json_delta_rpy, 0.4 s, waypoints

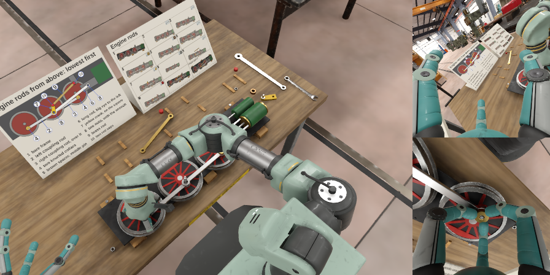R 428 72 60, 1 0 -100, -12 99 0, 20, tips 0 -17 132, 18 6 133, -13 13 133. L 459 308 315, 68 -73 -7, -74 -68 -1, 142, tips 0 82 147, 71 -41 147, -71 -41 147. Base. Camera 38 170 1071, 39 -37 -84, -69 -73 0

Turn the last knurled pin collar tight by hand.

{"right": {"position": {"x": -0.3, "y": -0.5, "z": 0.6}, "rotation": {"roll": 0.0, "pitch": 0.1, "yaw": -0.5}, "grip": 0.20, "thumb": {"thumb_x": 0.0, "thumb_y": -5.3, "thumb_z": 0.1}, "index": {"index_x": 4.0, "index_y": 2.8, "index_z": 0.3}, "middle": {"middle_x": -4.2, "middle_y": 2.0, "middle_z": 0.4}}, "left": {"position": {"x": -0.2, "y": -0.2, "z": 0.1}, "rotation": {"roll": 0.1, "pitch": 0.1, "yaw": 0.0}}, "base": {"forward": 0.1, "left": -0.1, "turn_left": 0.0}}
